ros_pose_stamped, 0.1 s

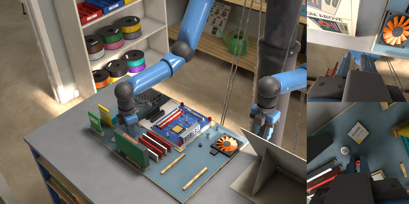R 582 -242 28, 0 -1 -100, -34 -94 1, 14. L 290 193 85, 0 0 -100, 1 -100 0, 38. Base. Camera 1231 686 1088, -51 -59 -63, -71 70 -9
right_pose: {position: {x: 0.5820, y: -0.2422, z: 0.0278}, orientation: {x: 0.985, y: -0.170, z: 0.002, w: 0.003}}
right_gripper: {position: 0.0136}
left_pose: {position: {x: 0.2903, y: 0.1934, z: 0.0846}, orientation: {x: 1.000, y: 0.007, z: -0.002, w: 0.002}}
left_gripper: {position: 0.0377}
base: {forward: 0.0000, left: 0.0000, turn_left: 0.000}

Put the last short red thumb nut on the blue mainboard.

right_pose: {position: {x: 0.5783, y: -0.2409, z: 0.0324}, orientation: {x: 0.984, y: -0.179, z: 0.001, w: 0.003}}
right_gripper: {position: 0.0062}
left_pose: {position: {x: 0.2903, y: 0.1932, z: 0.0845}, orientation: {x: 1.000, y: 0.007, z: -0.002, w: 0.002}}
base: {forward: 0.0002, left: -0.0002, turn_left: 0.000}
